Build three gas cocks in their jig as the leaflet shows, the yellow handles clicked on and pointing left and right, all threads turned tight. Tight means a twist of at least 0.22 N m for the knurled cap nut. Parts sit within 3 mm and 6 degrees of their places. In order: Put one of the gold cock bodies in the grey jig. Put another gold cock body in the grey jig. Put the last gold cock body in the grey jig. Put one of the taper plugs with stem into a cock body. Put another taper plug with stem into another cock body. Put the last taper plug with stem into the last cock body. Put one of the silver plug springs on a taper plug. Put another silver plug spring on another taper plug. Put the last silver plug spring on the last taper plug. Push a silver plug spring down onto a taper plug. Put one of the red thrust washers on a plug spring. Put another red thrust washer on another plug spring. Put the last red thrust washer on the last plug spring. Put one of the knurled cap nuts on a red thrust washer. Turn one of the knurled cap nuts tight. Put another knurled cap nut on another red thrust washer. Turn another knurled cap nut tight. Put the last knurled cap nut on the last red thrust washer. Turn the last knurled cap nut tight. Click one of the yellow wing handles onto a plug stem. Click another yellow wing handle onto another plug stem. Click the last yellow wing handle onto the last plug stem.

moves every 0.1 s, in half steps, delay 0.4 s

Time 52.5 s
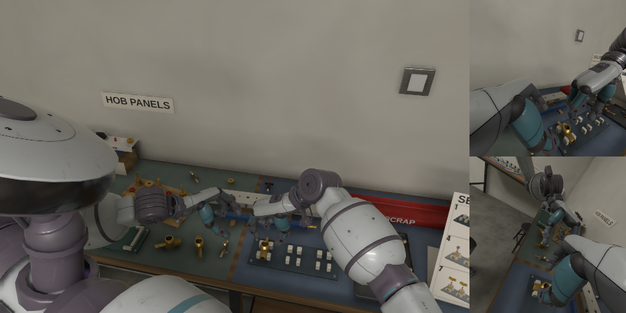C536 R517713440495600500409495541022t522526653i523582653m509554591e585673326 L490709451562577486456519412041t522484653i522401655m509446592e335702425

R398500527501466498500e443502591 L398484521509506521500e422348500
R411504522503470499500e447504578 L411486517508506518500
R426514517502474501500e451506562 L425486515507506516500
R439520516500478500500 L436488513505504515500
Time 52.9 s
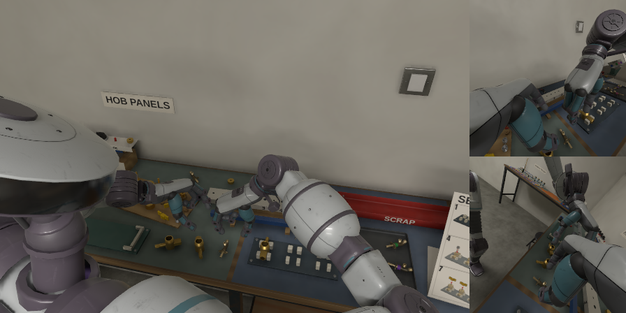C536 R492714446497600499401497513028t521524653i522591655m509554593e575675348 L467705456548587489450517415040t522483653i522401655m509446593e314675431

R446524517500482500500 L439486512505504513500
R463532511501488498500e476506522 L432486513507504514500e498318499
R479540504503494499500e481516509 L426488513507504516500e499342482
R490538503502496501500e487520501 L418484516508504516500e495366465
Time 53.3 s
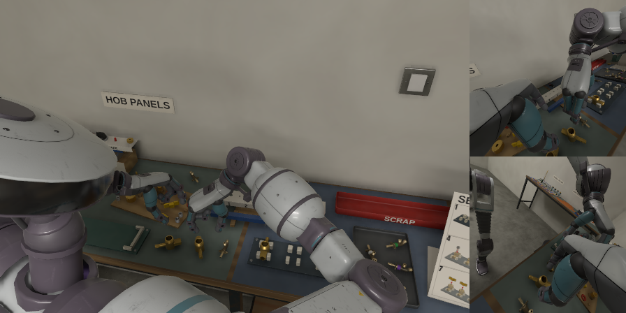C536 R475716450497600499400497492027t521525653i522591655m509554593e564676364 L448703459537593492444515418040t522483653i522401655m509446593e301642431

R494528500 L405484515509506519500e500362452
R498516499 L399482519511506522500
R500508500 L413486516508504518500
L437490511505504513500
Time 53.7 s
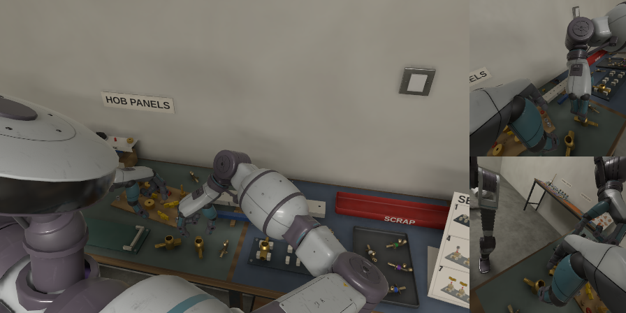C536 R468722453498600499401498484027t521525653i522591655m509554593e558678371 L434700462527596496441513420040t522483653i522401655m509446593e299607431

L463494506503502508500
L481498505502502505500
hold
L497502501
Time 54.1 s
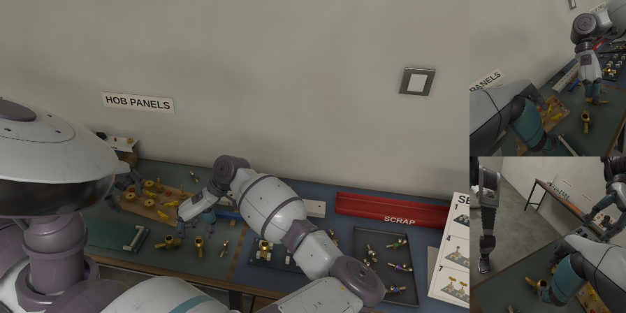C536 R467726452498600500401498483027t521525653i522591655m509554593e556680370 L414696465515599502437511423040t522483653i522401655m509446593e299581420

L500500500
hold
R502504501500496500500
R503520508500488500500
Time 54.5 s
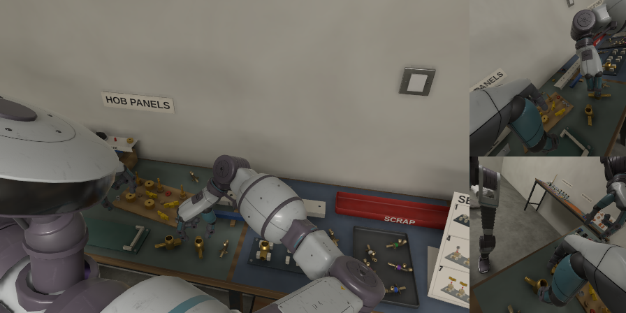C536 R467726453498600500401498484027t521525653i522591655m509554593e556680370 L410696466512599503435510424040t522483653i522401655m509446593e300575417

R505536513500482500500
R506546511500486500500
R504542506
R500528500
R501514498
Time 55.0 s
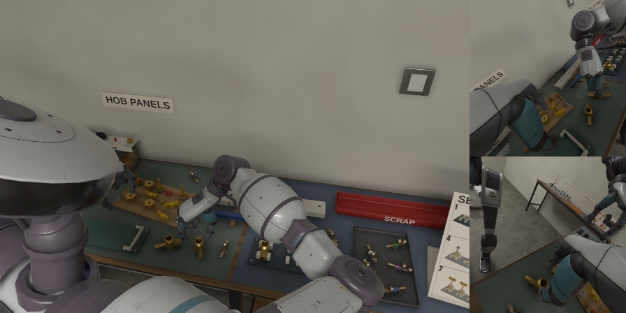C536 R468727453498600500402498480027t521525653i522591655m509554593e555681371 L410696466511599503435510424040t522483653i522401655m509446593e300575417

hold
R500502500
hold
hold
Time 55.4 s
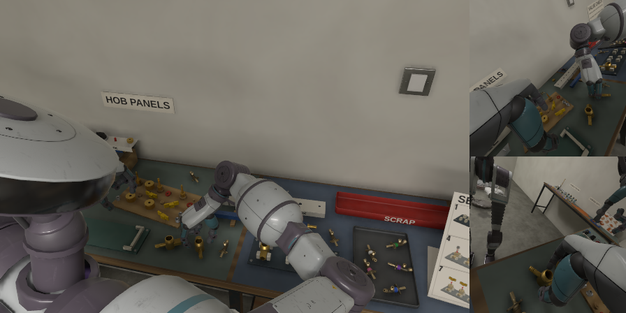C536 R468736455498600499404497474027t521525653i522591655m509554593e552683372 L410696466511599503435510424040t522483653i522401655m509446593e300575417

Rt500502500i500497500
Rt500504500i501495500
Rt500504500i501495500
Rt500504500i501495500
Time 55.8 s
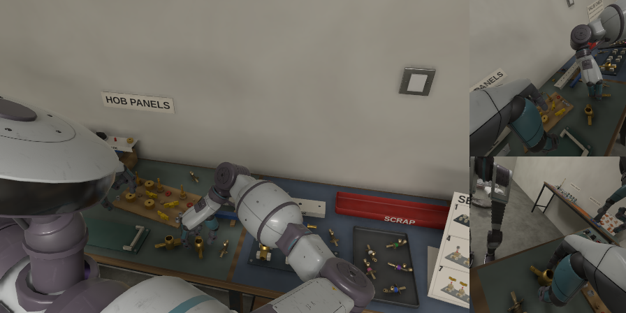C536 R468736454498600499404498474027t521525653i522591655m509554593e552684372 L410696466512599503435510424040t522483653i522401655m509446593e300575417

Rt500504500i500495500
Ri500495500
Rt500504500i500495500
Rt500504500i500499500
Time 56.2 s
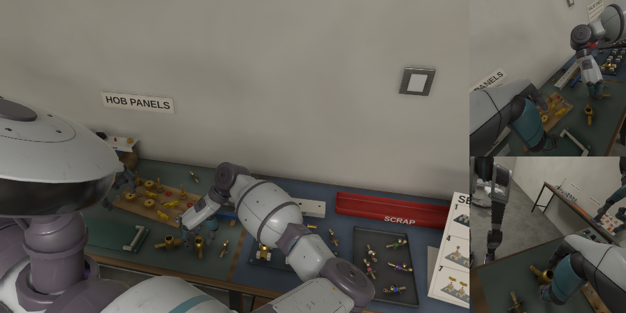C536 R468736454498600500403498474022t522528653i523586655m509554593e552684372 L410696466512599503435510424040t522483653i522401655m509446593e300575417

Ri500501500
Rt499500500
Rt500504499i501493499m500500499
Rt501511497i502486496m500499496
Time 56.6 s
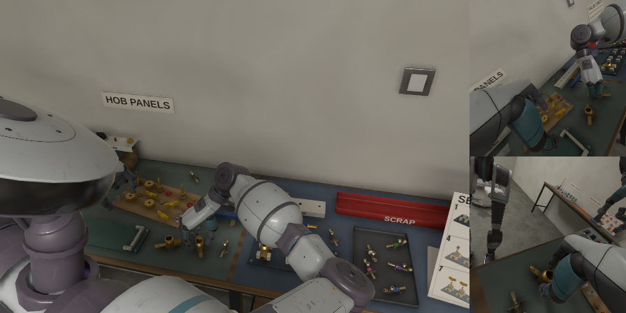C536 R468736454498600500403498474015t522532653i523581655m509554593e552684372 L410696466512599503435510424040t522483653i522401655m509446593e300575417

Rt502518495i503480494
Rm500500496
Rm500500496
Rm500500496
